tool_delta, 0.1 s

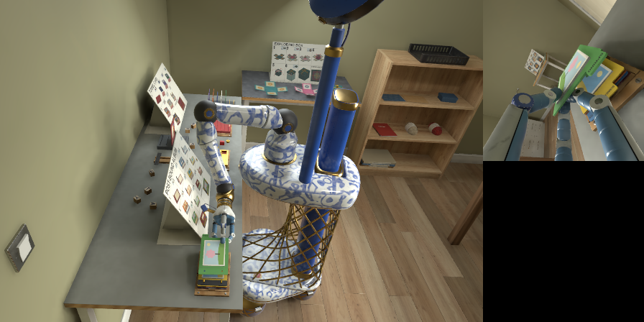R -3 979 842, 0 17 -99, 1 99 17, 0, tips 0 -11 146, 6 4 145, -5 4 146. Base. Camera 1060, 4 59 81, 100 -7 0

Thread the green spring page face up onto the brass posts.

R500502505501501499517t499521487i478486482m523485480
